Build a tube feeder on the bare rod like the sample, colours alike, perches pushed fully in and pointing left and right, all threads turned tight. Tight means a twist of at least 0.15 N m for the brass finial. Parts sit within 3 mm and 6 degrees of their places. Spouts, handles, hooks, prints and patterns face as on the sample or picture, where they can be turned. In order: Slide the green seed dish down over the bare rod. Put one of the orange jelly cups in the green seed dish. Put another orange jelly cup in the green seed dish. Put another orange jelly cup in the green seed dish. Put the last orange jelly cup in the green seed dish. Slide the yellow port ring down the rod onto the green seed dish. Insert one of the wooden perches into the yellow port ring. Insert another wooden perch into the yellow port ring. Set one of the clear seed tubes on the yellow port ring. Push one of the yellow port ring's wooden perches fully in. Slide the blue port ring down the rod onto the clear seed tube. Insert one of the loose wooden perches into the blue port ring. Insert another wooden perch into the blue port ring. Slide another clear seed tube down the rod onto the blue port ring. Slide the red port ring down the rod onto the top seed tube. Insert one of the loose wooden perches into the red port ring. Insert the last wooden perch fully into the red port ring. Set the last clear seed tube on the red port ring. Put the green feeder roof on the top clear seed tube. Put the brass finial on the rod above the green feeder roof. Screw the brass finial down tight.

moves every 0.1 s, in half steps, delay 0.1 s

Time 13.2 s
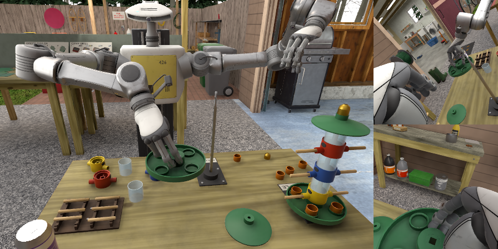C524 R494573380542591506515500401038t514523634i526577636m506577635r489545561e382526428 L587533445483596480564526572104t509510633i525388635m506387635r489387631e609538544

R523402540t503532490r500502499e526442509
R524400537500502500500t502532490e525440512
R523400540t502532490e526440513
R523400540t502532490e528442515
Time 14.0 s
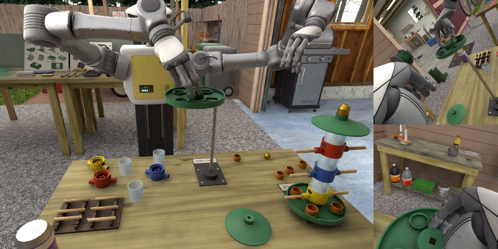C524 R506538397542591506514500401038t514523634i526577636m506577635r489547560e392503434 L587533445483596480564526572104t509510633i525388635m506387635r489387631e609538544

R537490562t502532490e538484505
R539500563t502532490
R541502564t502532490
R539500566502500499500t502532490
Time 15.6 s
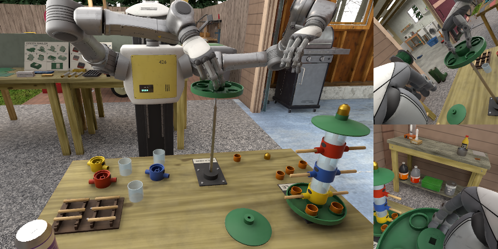C524 R521543420540591507516500401038t514523634i526577636m507577635r489547560e406501435 L587533445483596480564526572104t509510633i525388635m506387635r489387631e609538544

R497534502t502532490e503516493
R497540502t501532490e503524490
R497548502t501532490e504530488
R497554502t501532490e505532487
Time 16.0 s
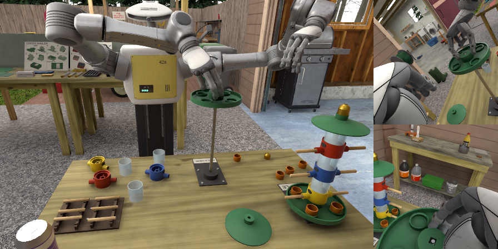C524 R521554420540591507517500401038t514523634i526577636m507577635r489547560e406505433 L587533445483596480564526572104t509510633i525388635m506387635r489387631e609538544

R497568502t501532490
R496584501t501532490
R498592501t501532490i498483495
R498594501t501532490e510564483
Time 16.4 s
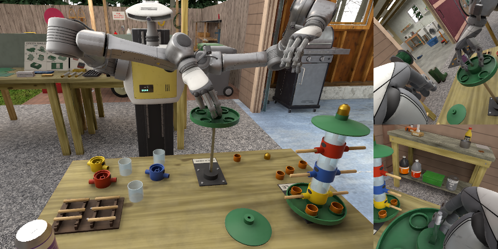C524 R521570420540591507517500401038t514523634i526577636m506577635r489547560e408516429 L587533445483596480564526572104t509510633i525388635m506387635r489387631e609538544

R497594502t501532490e510562486
R498594504t501532490e511566488
R497594502t501532490e509570489
R498596501t501532490e511572492
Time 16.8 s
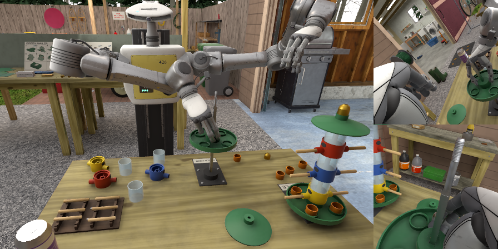C524 R521591420540591507517500401038t514523634i526577635m507577635r489547560e409530427 L587533445483596480564526572104t509510633i525388635m506387635r489387631e609538544

R498596501t501532490e511574495
R498592501t501532490i498483496e510572498
R497576502t501532490e509562499
R497560502t501532490e506550501
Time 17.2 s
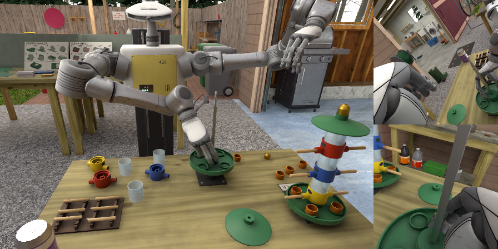C524 R521611420540591507517500401038t514523634i526577635m507577635r489547560e411545426 L587533445483596480564526572104t509510633i525388635m506387635r489387631e609538544

R497542502t501532490e501536502
R498524501t501531490e501522502
R498510501t501532490e506510501
Rt501532490
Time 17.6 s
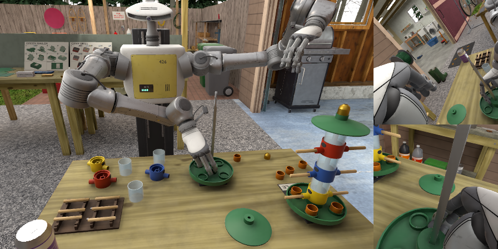C524 R521618420540591507517500401038t514523634i526577636m507577635r489547560e411550426 L587533445483596480564526572104t509510633i525388635m506387635r489387631e609538544

Rt501532490
Rt501532490
Rt501532490
Rt501532490 Lr500502500
Rt501532490 Lr499521500
Rt501532490 Li501500500r499555485
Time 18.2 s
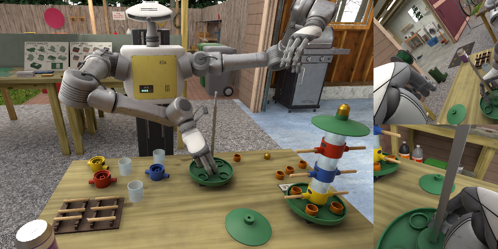C524 R521618420540591507517500401038t514523634i526577636m507577635r489547560e411550426 L587533445483596480564526572104t509510633i525388635m506387635r489389631e609538544

Rt501532490 Lr500562458
Rt501532490 Lr501541445
Rt501532490 Lr502513459
Rt501532490
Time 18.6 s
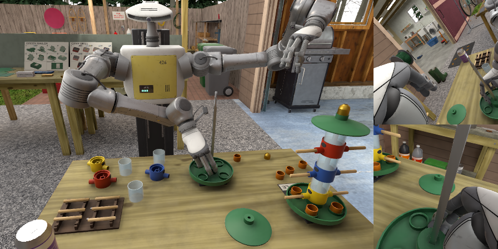C524 R521618420540591507517500401038t514523634i526577636m507577635r489547560e411550426 L587533445483596480564526572104t509510633i526388635m506387635r488457582e609538544

Rt501532490 Lr501500494
Rt500524494i498487497m500489497 L498500501t501496501i500502501m500502500r500500498
Rt500508499i499496499m500496499 L504516499503492500500t501493501i500506501m500505500
R498498501t500499500i500501500m500501500 L512538499507484503500t501491500i500509500m500508500
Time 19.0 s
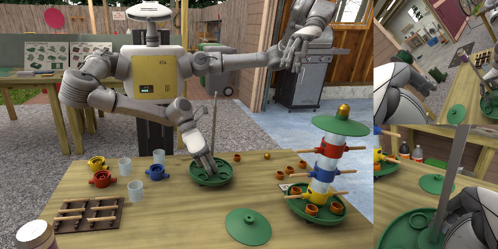C524 R521618420540591507517500401039t514522634i526577636m507577635r489547560e411550426 L588535445483597481562526574099t509506634i526392636m506390635r489456571e609538545

L522562499508476504500t502490500i500508499m500510500
Ri500501500m500501500 L528580498508468504500t502490500i500505498m500511500
Rt500500499 L529588496508464504500t502490500i500505499m500511500
R498494501t500498500i500503500m500503500 L529588496509464506500t502490500i500507500m500510500
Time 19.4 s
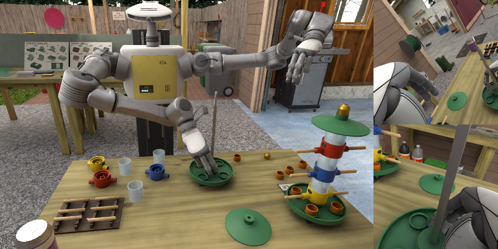C524 R521618420540591507517500401043t514520634i526579636m507579635r489547560e411550426 L593549444483597483547523585078t511495634i526400635m506402635r489456571e609540554

R498482501t499494500i500507500m500507500r500499503 L529590496509464506500t502490500i500510500m500510500
R493466500t499493500i500509500m500510500r500497506 L531588495508464504500t502490500i500510500m500511500
R470454496m500507500r500497507 L532588497510464503500t501491500i500511500m500511500
R445446492m500503500r500498507e448458495 L530588498511464505500t500498500i500505500m500505500e501508504
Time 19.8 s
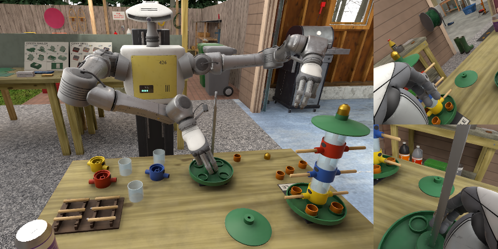C524 R520613420540591507517500401057t513514634i526587636m507588635r489544565e408546426 L600569443483598486521518596052t513482634i526412635m506415635r489456571e609541560

R431442490496496501500e431450495 L529588496509462506500t500498500i500505500m500503500e501514504
R429438489493492500500e430450501 L531590495508462504500i500501500m500502500e500524497
R435426492487486502500r500500501e429444506 L531590495510464503500t501484497i499508499m500508498r500500498
R443414492482480503500e430436512 L531590495510464503500t500499500i500502500m501500500r500500501
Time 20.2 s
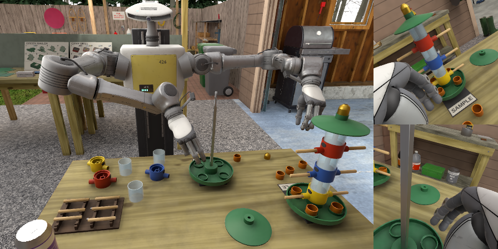C524 R506600417540591504520496402060t512513634i526589636m507589635r489543570e392534426 L607589442482598489493510599043t514479634i525418635m506421635r489456571e609546560

R448408492480476502500e428436516 L533588494508464504500t500494499i500504500m500502499r499500500
R449406494478476501500e427438522 L531584495508464504500t499507501i501499501m500496501r500500501
R447408494477476502500e426440527 L525570497507470503500
R447408494477476502500r500500501e424440534 L518550497506478501500
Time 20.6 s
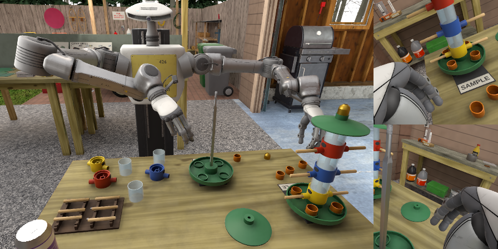C524 R495580416539592496537481409060t512513634i526589636m507589635r489543571e376520431 L614608441481598491467502594037t514475633i526421636m507422635r489456571e609557558

R447408494478476501500 L506524498
R443410492480476502500 L500506500
R437414491478476503500
R433418491477476502500
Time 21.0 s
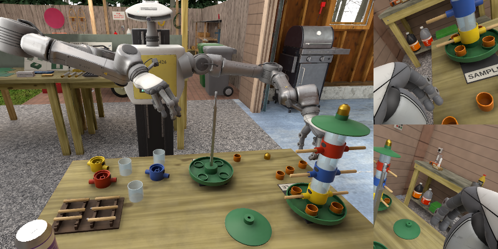C524 R483561413539591487553467422060t512513634i526589636m507589635r489543572e358510441 L616613440481598492461500592041t514478634i526421636m507420635r489456571e609560557

R430424491478476501500
R426428489480476502500e424468569
R420430488477476502500e427466576
R421432489478478501500e433474574
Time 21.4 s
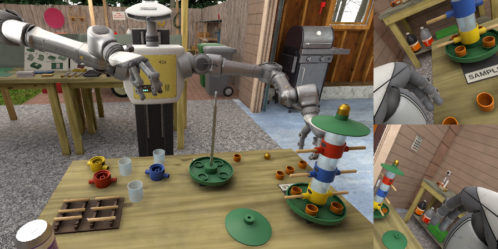C524 R465542410541589478568454443060t512513634i526589636m507589635r489543572e341503457 L616613440481598491461500592041t514478634i526421636m507420635r489456571e609560557

R435446492484482502500e454480559
R455462492488488501500e473482541
R478480496493494500500
hold
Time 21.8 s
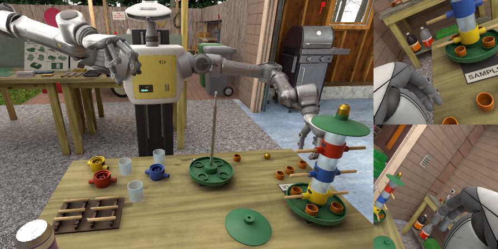C524 R456534408543586473573450454060t512513634i526589636m507589635r489543572e333500467 L616613440481598491461500592041t514478634i526421636m507420635r489456571e609560557

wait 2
R497498502
hold
L497496502
L497494502
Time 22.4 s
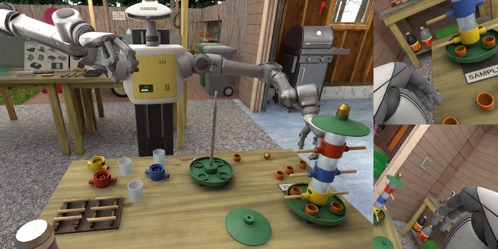C524 R455534408543586473573450454060t512513634i526589636m507589635r489543572e333499467 L616613440481598491461500592041t514478634i526421636m507420635r489456571e609560557

hold
hold
hold
L494518499
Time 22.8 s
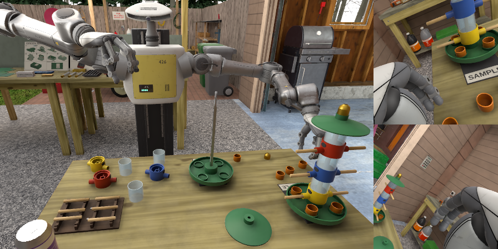C524 R455534408543586473573450454060t512513634i526589636m507589635r489543572e333499467 L616613440481598492461500592041t514478634i526421636m507420635r489456571e609559557

L489538495
L490542497
L496534501t500499500i500503500m500502500
L497522502t501495500i500506500m500505500
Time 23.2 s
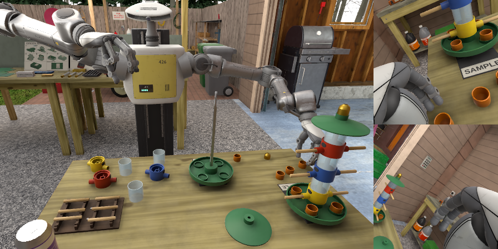C524 R455534408543586473573450454060t512513634i526589636m507589635r489543572e333499467 L615621439481598492461500592041t514478634i526421636m507421635r489456571e608566556

L498510501500498500500i500506499
Li500506499m500505500
L498498501500500500500t500497500i500505500m500505500
Lt500497500m500505500
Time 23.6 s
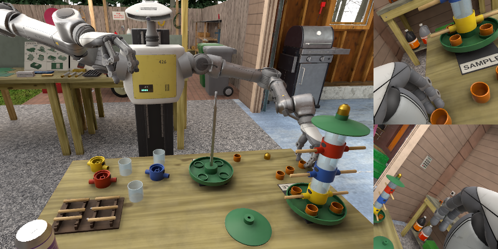C524 R455534408543586473573450454060t512513634i526589636m507589635r489543572e333499467 L615623439481598492460500592029t515473634i526429635m507427635r489456571e608567556

Lt500497500i500504500m500505500
Lt501497500i500505500m500505500
Lt500501500i500505500m500505500
L496494501t500497499i499501499m500501499
